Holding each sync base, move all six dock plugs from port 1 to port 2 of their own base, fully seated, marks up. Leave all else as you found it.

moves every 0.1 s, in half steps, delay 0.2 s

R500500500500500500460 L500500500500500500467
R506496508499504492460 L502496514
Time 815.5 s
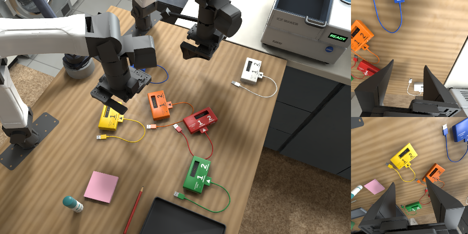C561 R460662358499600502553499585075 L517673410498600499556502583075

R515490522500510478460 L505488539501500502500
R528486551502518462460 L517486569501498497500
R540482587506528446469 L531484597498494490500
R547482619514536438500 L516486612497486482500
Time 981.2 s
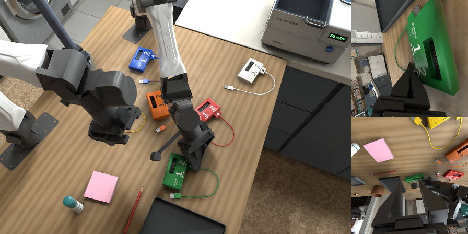C561 R465663326532594486531504595042 L522699314548566442463575554000

L491354473478498494500
L488338477
L492346481
hold
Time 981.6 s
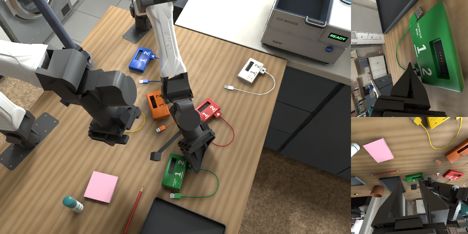C561 R465663326532594486531504595042 L521696313547565441463576554000

hold
hold
hold
hold
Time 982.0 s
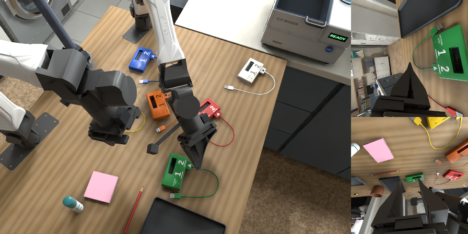C561 R465663326532594486531504595042 L520681311548559435465581548000

hold
hold
R487480512505500502533 L502432495492498497540
R489456509 L507402495490498496540
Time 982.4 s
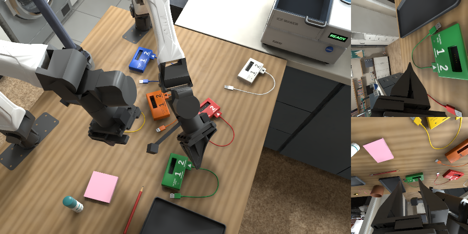C561 R465663326532594486531504595042 L520682311548560436465580549000

R478416509504502500500 L507370495488498496540
R467376509502502495500 L505340496488498496540
R444374510500502496500 L503328501488498496531
R415398515498504501500 L500334504
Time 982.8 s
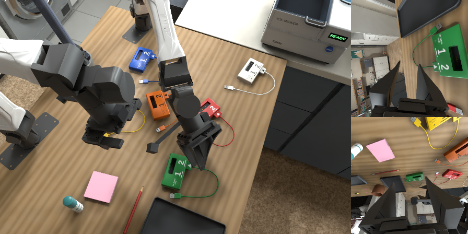C561 R464658326532594486531503595075 L520679311548561437465579549056

R397440518500504511500 L498364512
R402474519500504515500 L497402514
R425492513 L496440517
hold
